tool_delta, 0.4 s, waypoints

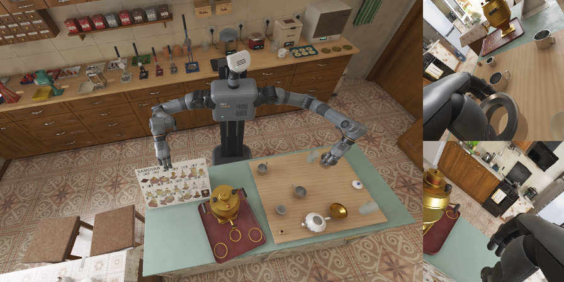R -300 894 534, 3 98 -18, 16 -18 -97, 28, tips 17 25 123, 26 69 125, 6 69 124, -13 40 66. L 628 1043 615, 0 100 0, 74 0 67, 85, tips 16 2 124, 28 -98 125, 6 -100 125, -13 -42 56. Base. Camera 1238, -6 80 60, 100 8 0

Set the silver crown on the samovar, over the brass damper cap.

R500500500500500500499t500500500i500499500m500500500r500500499 L517351451501499513485t501474501i499514502m500512501r500500500 B500500500
